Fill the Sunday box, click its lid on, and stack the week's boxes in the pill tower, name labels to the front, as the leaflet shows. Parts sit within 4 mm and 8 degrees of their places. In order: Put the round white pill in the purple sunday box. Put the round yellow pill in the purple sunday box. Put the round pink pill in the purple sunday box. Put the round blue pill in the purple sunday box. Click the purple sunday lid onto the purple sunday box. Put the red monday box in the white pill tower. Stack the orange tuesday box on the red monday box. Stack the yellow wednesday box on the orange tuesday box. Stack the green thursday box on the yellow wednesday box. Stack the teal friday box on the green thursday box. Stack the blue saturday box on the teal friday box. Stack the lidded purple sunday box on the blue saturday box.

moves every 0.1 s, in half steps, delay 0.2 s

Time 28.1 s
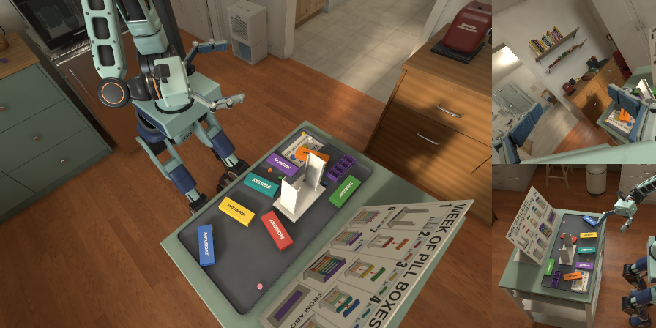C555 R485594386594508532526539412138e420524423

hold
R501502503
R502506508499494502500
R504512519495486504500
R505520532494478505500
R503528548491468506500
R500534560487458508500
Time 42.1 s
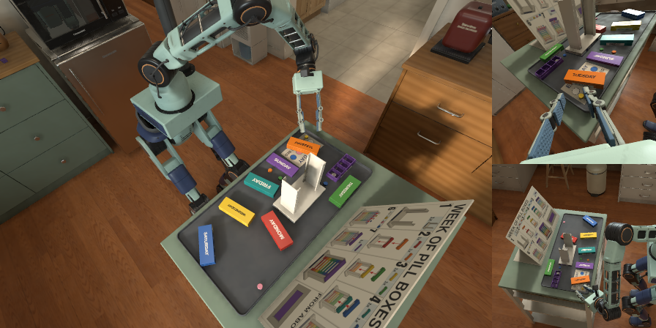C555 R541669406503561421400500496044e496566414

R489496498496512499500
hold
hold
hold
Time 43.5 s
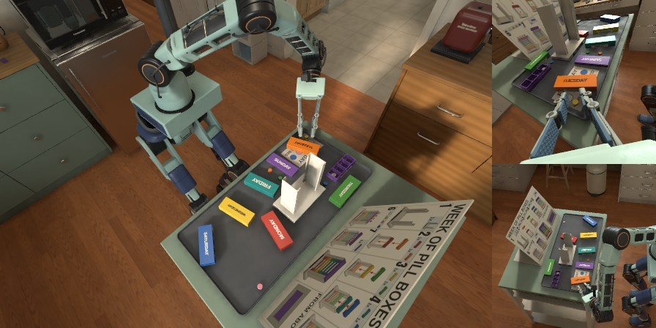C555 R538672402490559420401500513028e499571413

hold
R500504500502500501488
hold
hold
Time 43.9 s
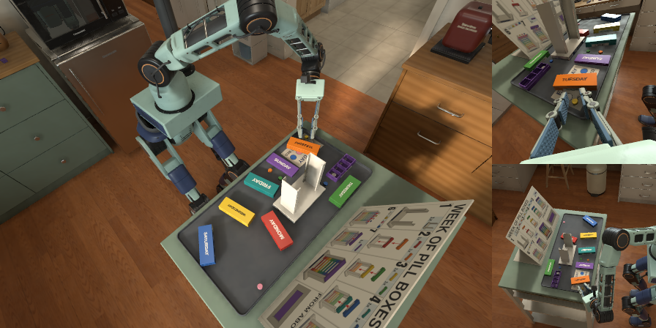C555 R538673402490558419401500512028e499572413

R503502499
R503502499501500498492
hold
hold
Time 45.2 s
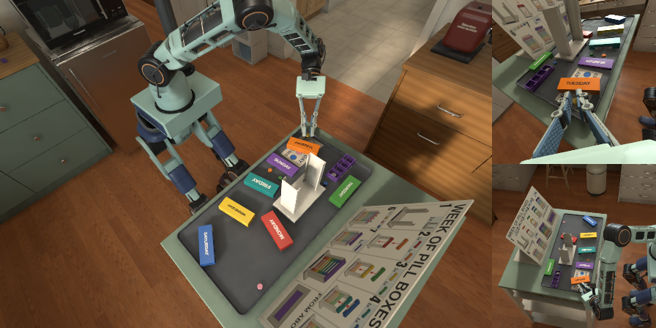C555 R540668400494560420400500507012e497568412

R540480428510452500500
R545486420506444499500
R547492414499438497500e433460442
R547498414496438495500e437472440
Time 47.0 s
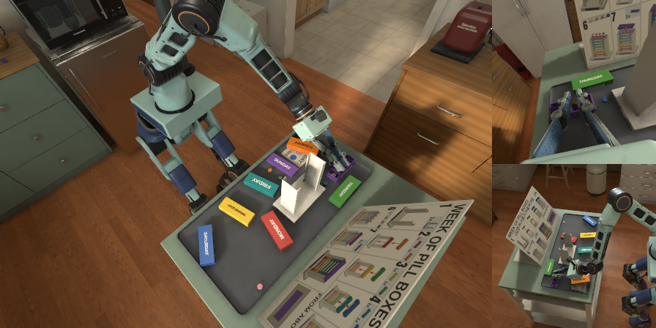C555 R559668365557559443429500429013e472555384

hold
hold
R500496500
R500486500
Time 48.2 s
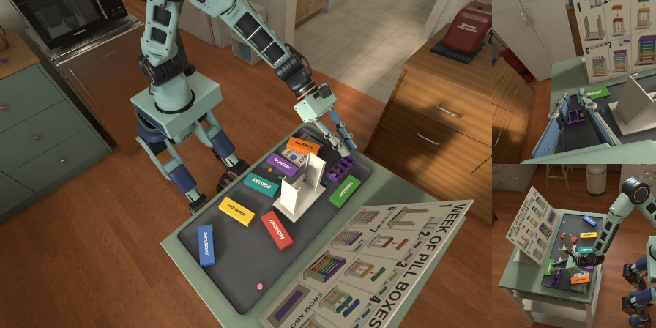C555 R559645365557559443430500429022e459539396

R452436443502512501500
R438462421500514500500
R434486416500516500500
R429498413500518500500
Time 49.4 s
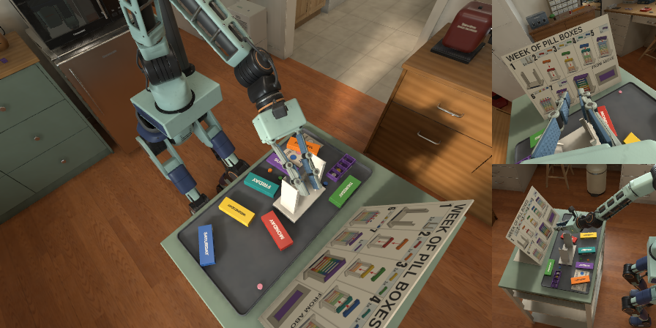C555 R523626320539559429413500452022e437529404

R444568433497514498500
R448574435497512498500
R449574436496512499500
R448574438496512499500
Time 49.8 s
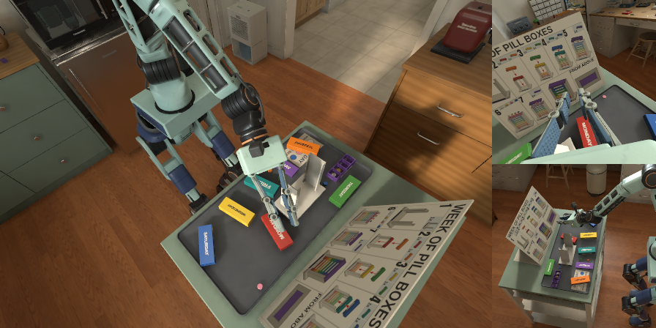C555 R510638304531557424408499461022e437534390

R448574438497512498500
R452570443497510498500
R460566453498508499500
R474552470498506499500e491544453
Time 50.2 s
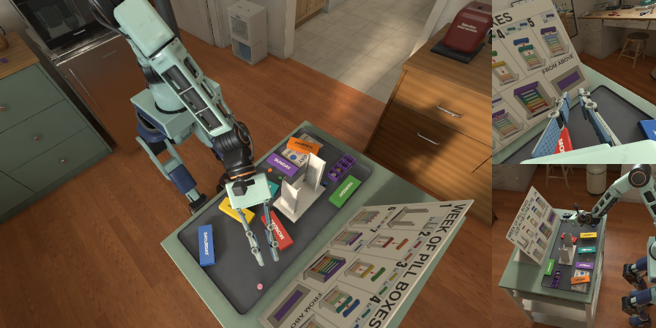C555 R499654291525555420405500470022e437545374

R486534485
R493518495
hold
hold
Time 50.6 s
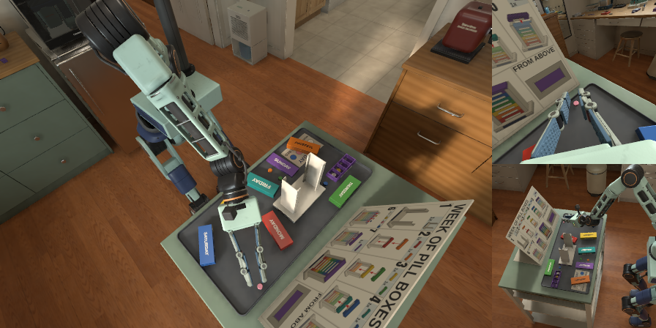C555 R493665283522554419403500474022e436554363

hold
R500500500502496501506
R501502498503490502500
R502502497507484505500
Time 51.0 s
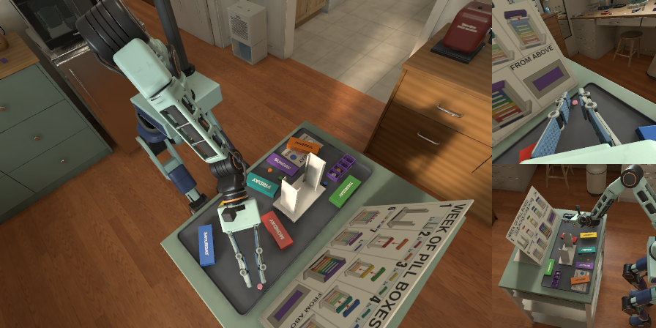C555 R493666283522554419404500474022e436554363

R502502497511478505500
R499504497511474505500
R499508497508476503500e450506488
R502518494506482502500e453520477
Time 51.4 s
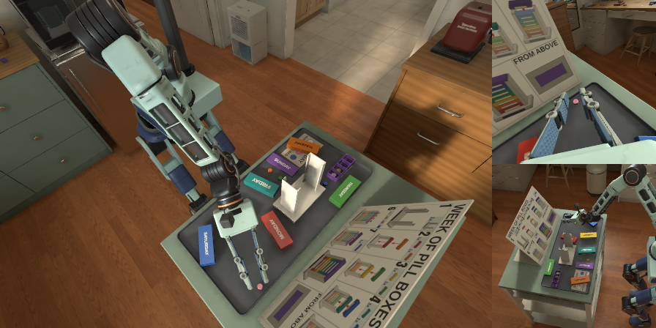C555 R493667283531559425408499461028e432553363

R504526491e464530471
R507528490501496498500e476534471
R506526492e487530477
R503516495500500500500e493518485
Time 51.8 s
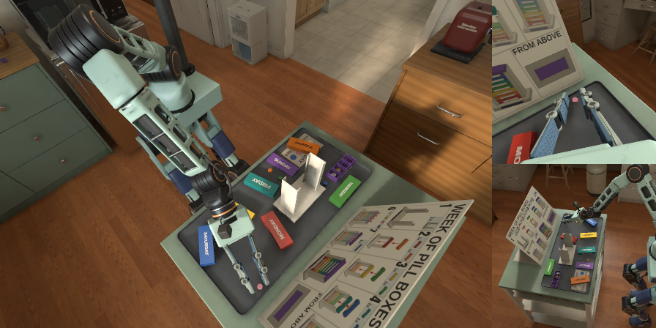C555 R494671281538562431413500452028e423556360

Re496506495
hold
R498500499500500500489
hold
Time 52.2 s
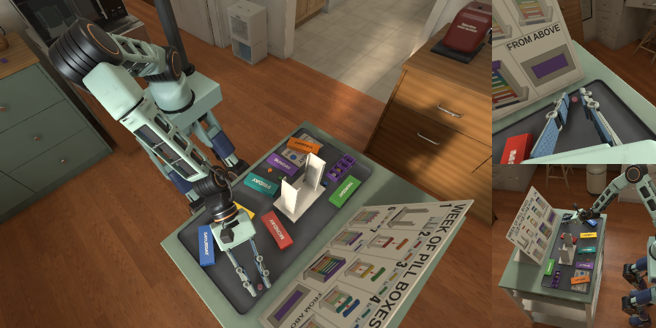C555 R495673281538562431413500451028e421560356

hold
hold
R500500500500500500491
hold
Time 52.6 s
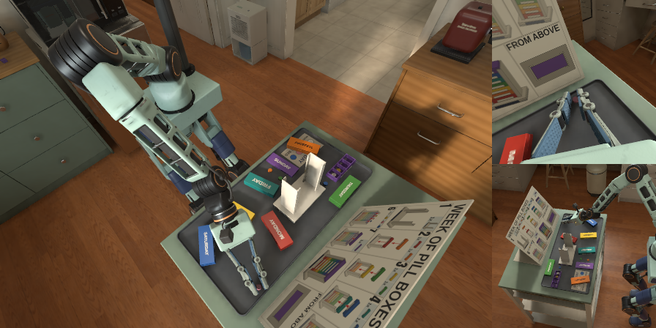C555 R494673280538562432413500451017e421560356

hold
hold
hold
hold
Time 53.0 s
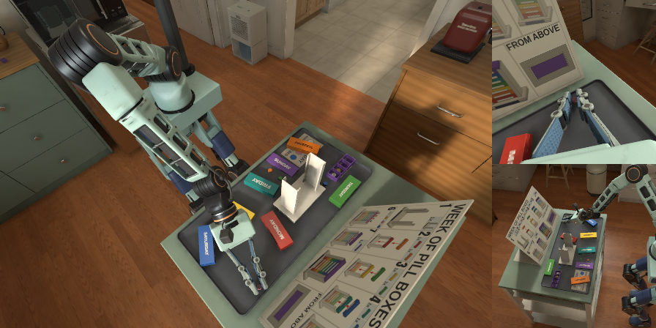C555 R494673280538562432413500451013e421560356

R500486500e492494504
R503470502e487484513
R511446512e497464529
R521430526500498500500e512444547
R527416538500498500500
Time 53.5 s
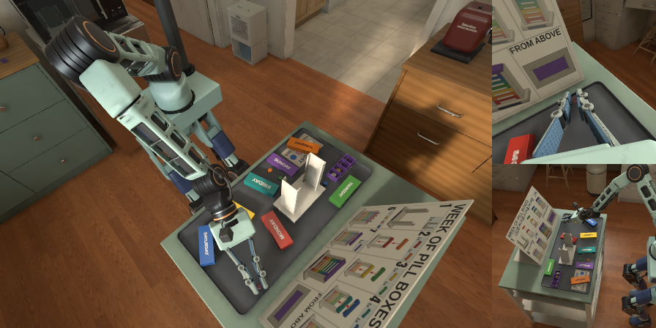C555 R494670281538562431413500451013e420559357

R535408544500496500500
R539406549
R541406550500496500500
R541410553
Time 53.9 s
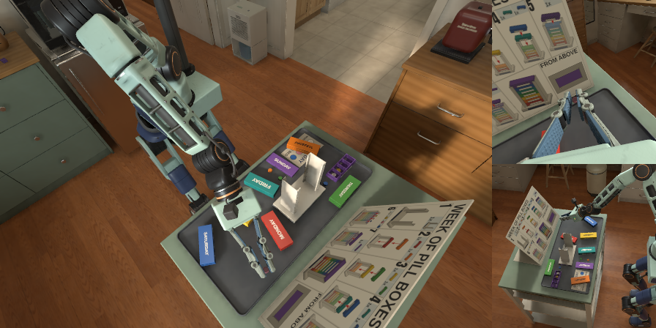C555 R500653288539562432414500450013e423545370

R545414555502496501500
R551426564502496501500
R558440574500496500500
R564462580500496500500
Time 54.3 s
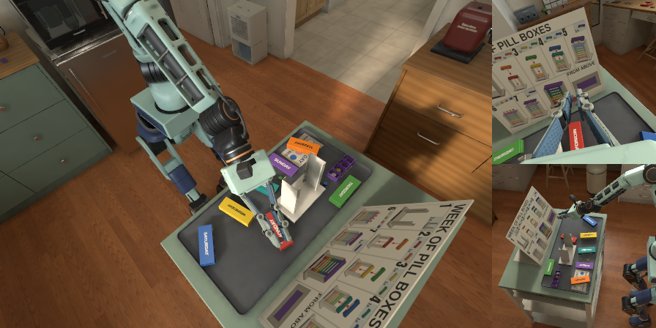C555 R509634299541562433415500447013e431533391

R566482584500494500500
R568494588
R568498588501496498500
R568502588502494501500
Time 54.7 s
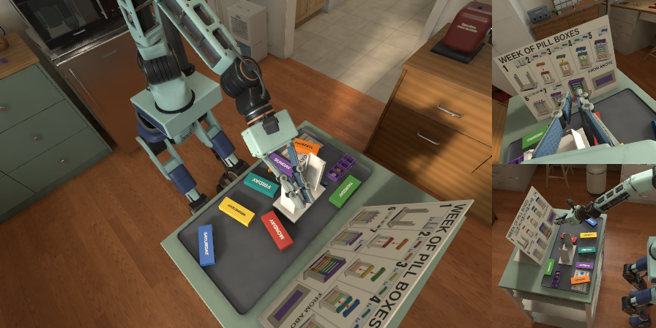C555 R522624316543562435417499444013e435528404

R570506589502492501500
R568516588500494500500
R566528581501494498500
R563548577501494498500
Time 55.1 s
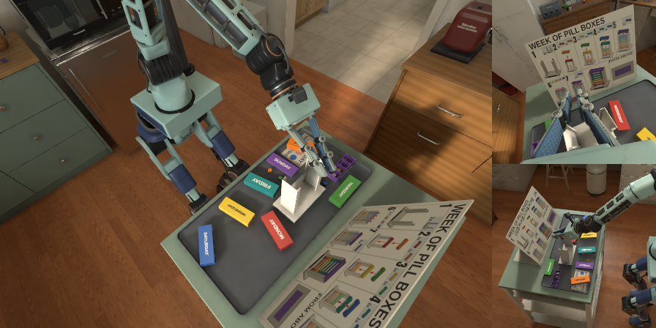C555 R537625336546563437419499441013e440528407

R556564570500494500500
R549576563
R545588558501496498500
R541592553501496498500
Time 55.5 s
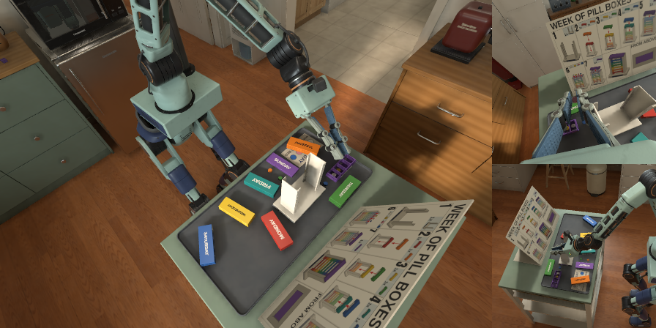C555 R550634352548562438422499438013e450532403

R539590549500496500500
R536586547500496500500
R531578540
R519558525
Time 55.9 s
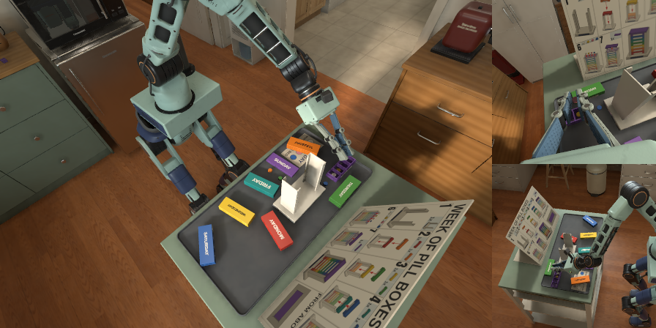C555 R559653364550562440423500436013e467543396

R509538511500498500500
R502520504
hold
hold
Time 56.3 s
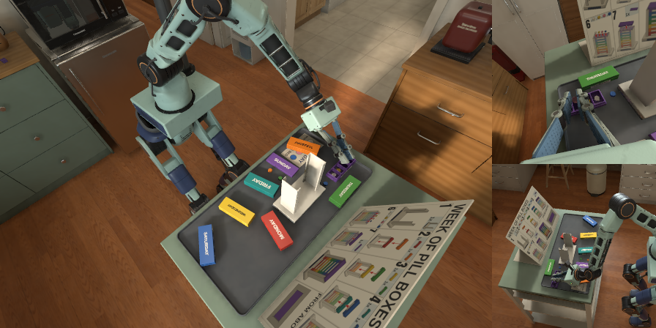C555 R563666370550562440424500435013e478553394

hold
R498504499
R495508497
R495508497
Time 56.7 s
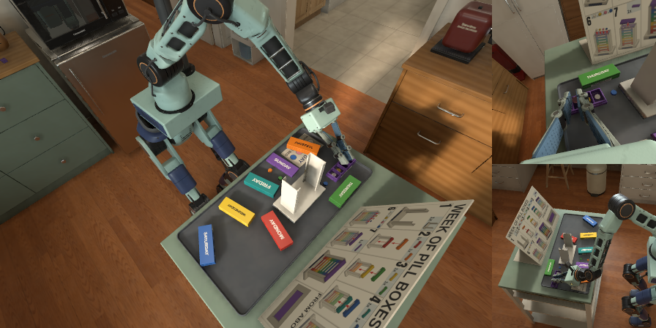C555 R564667370551562441424500435013e478553394

R498504499498500499510
R500500500498500499505
R500500500500500500500
hold
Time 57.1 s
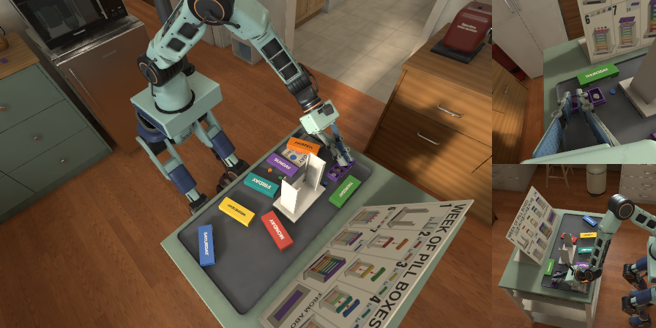C555 R563668370551562440424500435015e478554394

R500498500
R500490500
R500480500503502499500
R496480495511508498500
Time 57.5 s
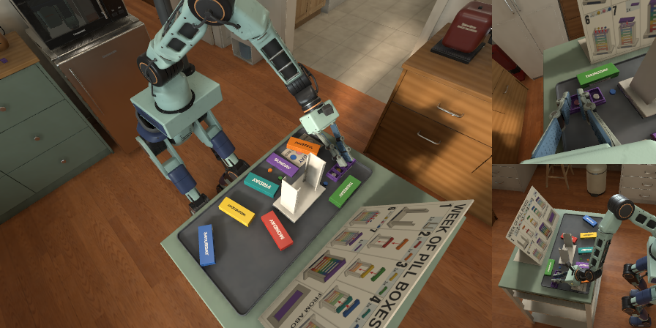C555 R563668370551562440424500435018e478554394

R491486489523516494510
R485494483536526493500e464484478
R482498480543534493500e463488472
R481498478548540494500
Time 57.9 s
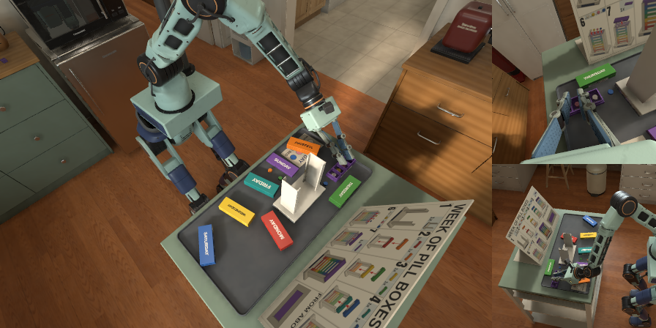C555 R562665369549566443420507440019e474550394

R481498478548542494500
R480500479547544496500
R479502478544546499500
R480500479542550502500
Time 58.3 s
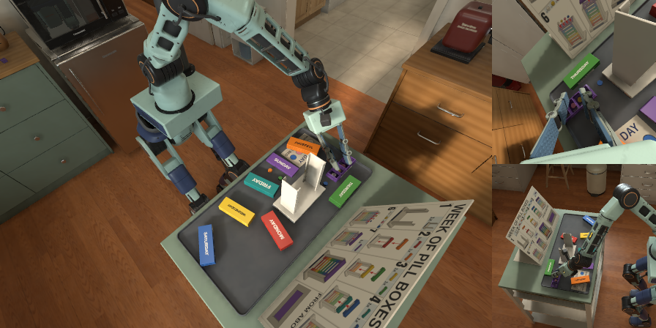C555 R558664364537581455408526471028e467548388

R480500479539550503500e487528452
R479500481537552506500
R479500478536552508500
R482500480534552511500
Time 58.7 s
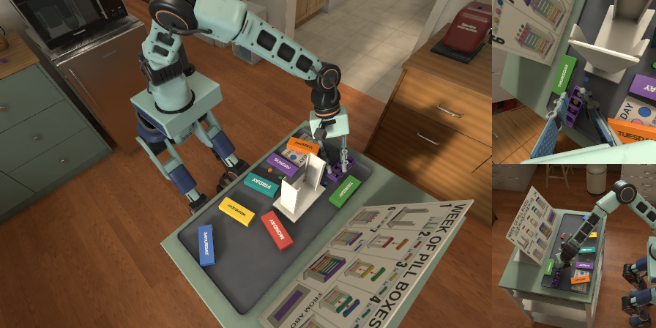C555 R554664360524593472405528515028e463552379

R480500479530552513500
R482504483525548513500
R484508484520538514500
R491516489513526509500
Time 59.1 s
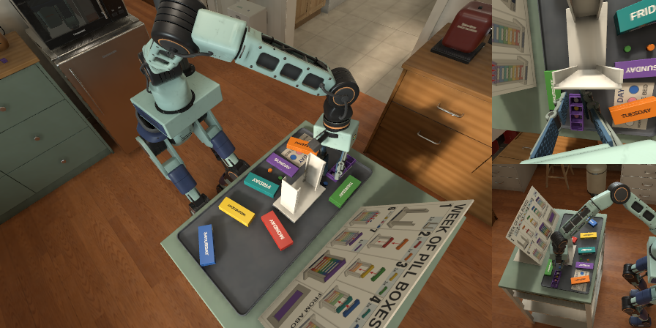C555 R550663355508599490418512556028e464559372

R496518495507512505500
R497512498
R498504499499502502500
hold
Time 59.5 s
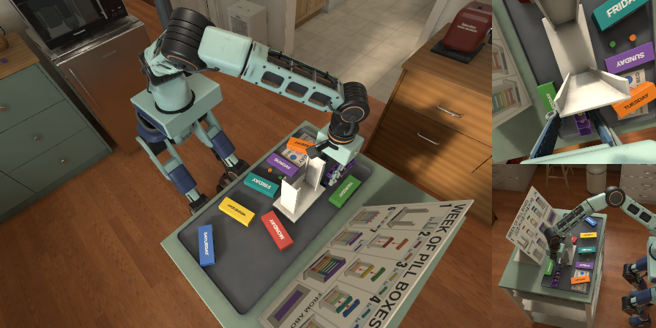C555 R548666353500600500431500572028e466565369

hold
R503506499
R505516503501498498500
R505524503
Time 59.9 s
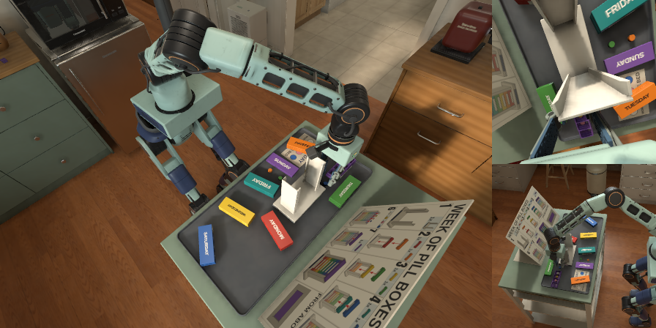C555 R547666353499600500432500573028e467565369

R503528502
R502526501
R502520501
R500510500
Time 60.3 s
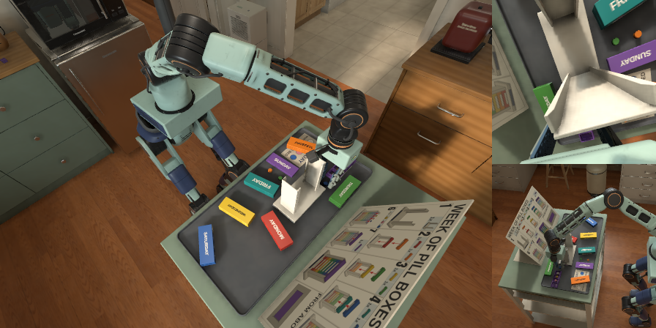C555 R548671353500600500431500572028e468567368

hold
R500504500500500500490
R500504500500500500488
hold
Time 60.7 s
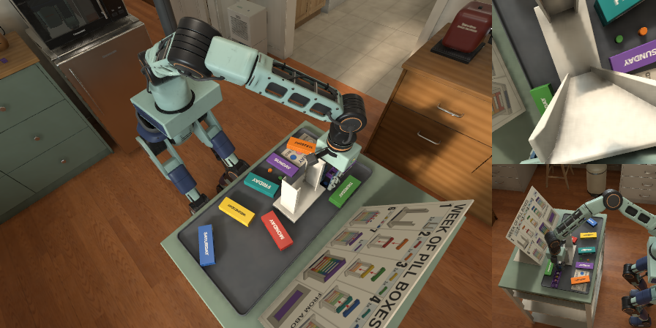C555 R548673353500600500431500572028e469568368

hold
R500502500498500499492
hold
hold
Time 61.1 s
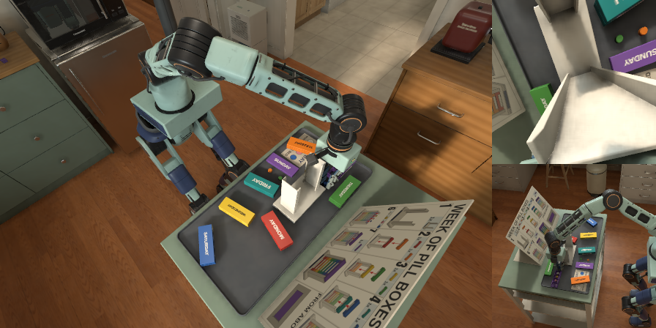C555 R548673353500600500431500572016e469569368

hold
hold
hold
R500488500
R502472501
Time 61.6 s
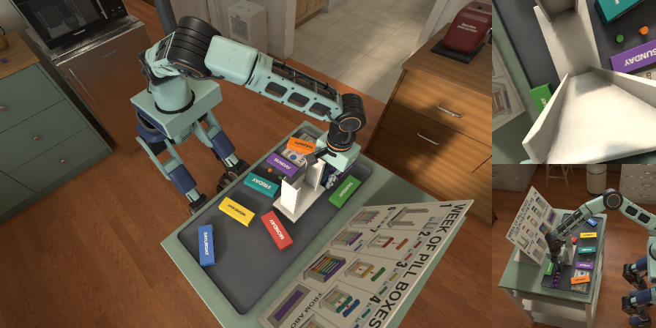C555 R548673353501600500431501572013e469568368

R514454515500502500500e503490509
R532448531501506503500e516494519
R556462553501510503500
R571482570500514500500
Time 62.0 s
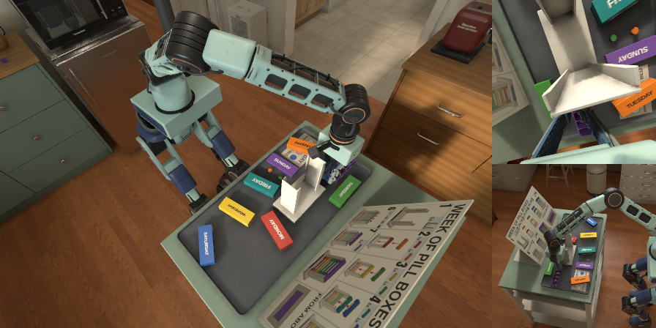C555 R551665356500600500433500574013e469566370

R572504571498514499500
R567512565498512499500
R545520543501508498500
R524522521501504498500
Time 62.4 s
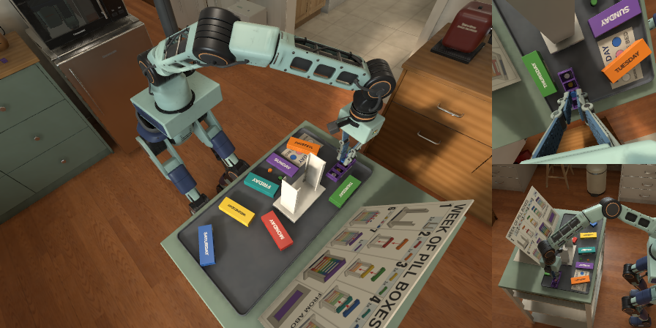C555 R565664369500600500439500579013e479569377

R508514506
hold
hold
hold
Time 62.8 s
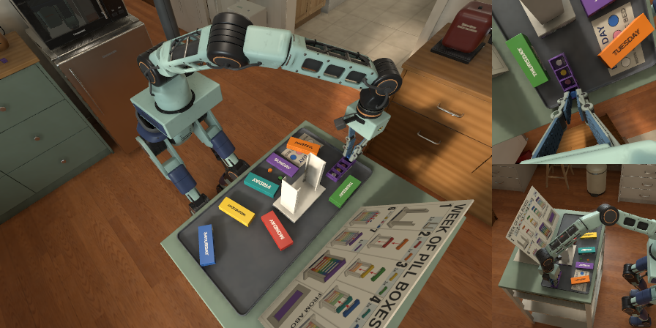C555 R569667374500600500441500581013e485573380

R500504500
R499506497
hold
R499502497500502500510
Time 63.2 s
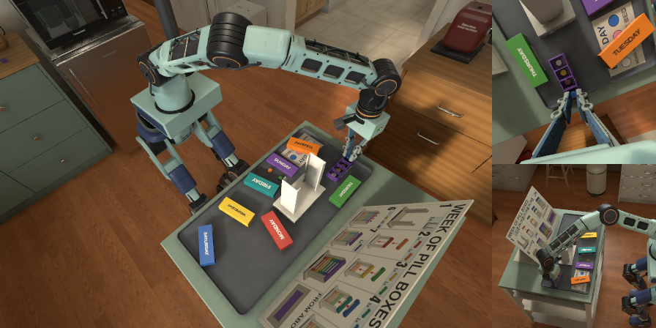C555 R569668374500600500441500581013e485573380

R500500500500502500505
hold
hold
R500498500
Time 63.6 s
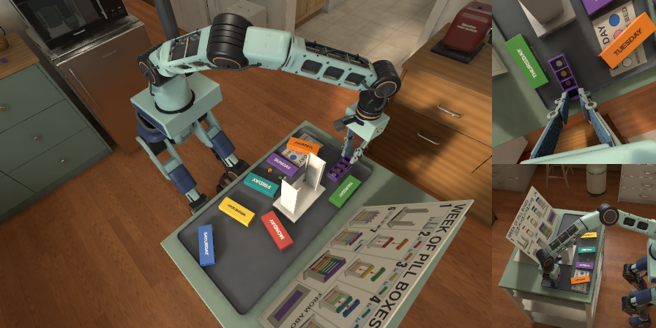C555 R569668373500600500442500582021e485574380

R500490500
R494478501500502500500
R476468500500516500500
R451464498500534500540
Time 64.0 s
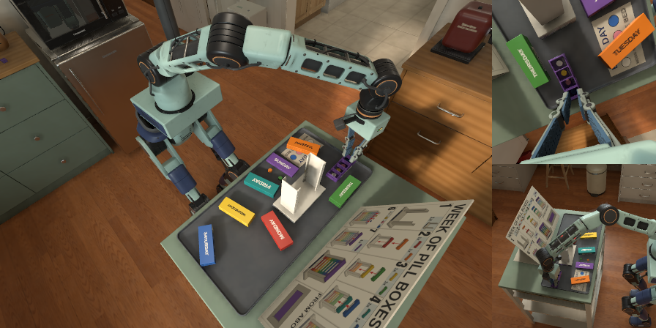C555 R569667373500600500442500582018e485573380

R429458495500552500540e437430496
R411454495500564500540e426420502
R404452495500566500531
R404454495502566501500
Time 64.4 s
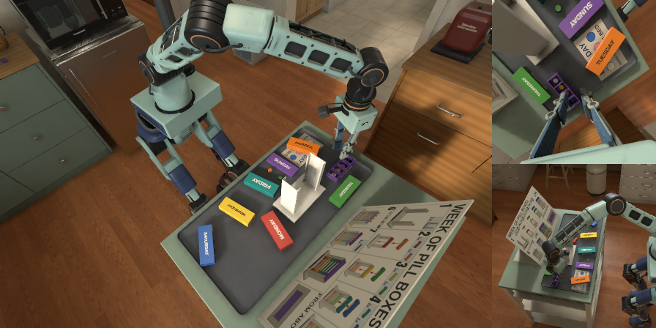C555 R557658373501600499468501595035e476562380

R406464496502568501500
R404478495502570501500
R407506494502566501500
R412534493502562501500
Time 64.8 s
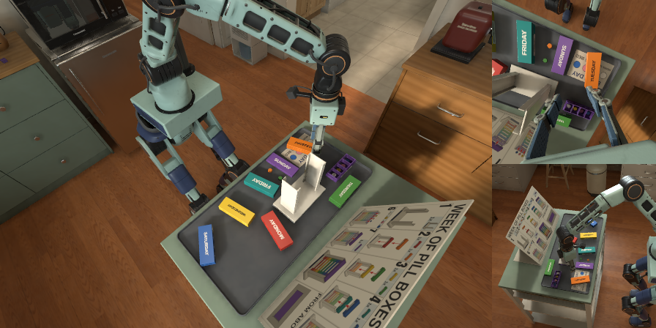C555 R536650372501600499519501598060e459545385

R427558496502552501500
R443568498502540501500
R465558498502524501500
R484538499501512503500
